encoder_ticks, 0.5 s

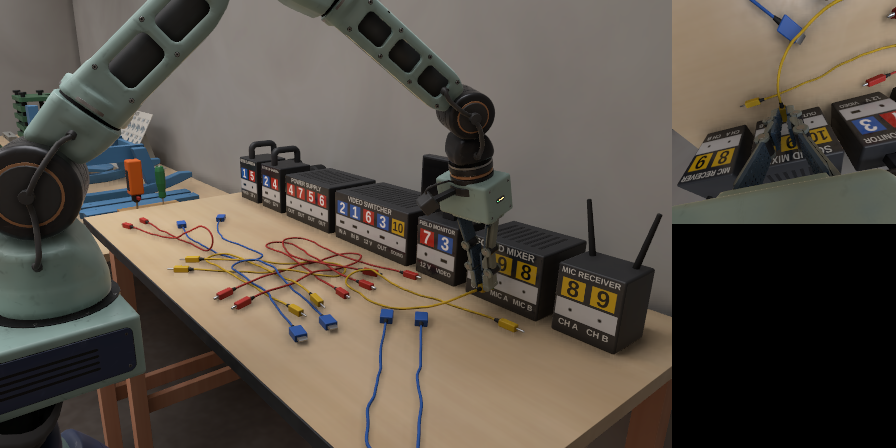R joints 19 39 -3 89 13 38 -30, 623 -197 70, 28 0 -96, 1 100 0, 11. Torso joints 315. Base. Camera -68 -695 415, 58 75 -30, 79 -61 0
2258,2495,2009,3056,2196,2476,1708,11,315,0,0,2048

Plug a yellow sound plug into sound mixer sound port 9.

2247,2537,2004,2980,2191,2509,1727,0,315,0,0,2048
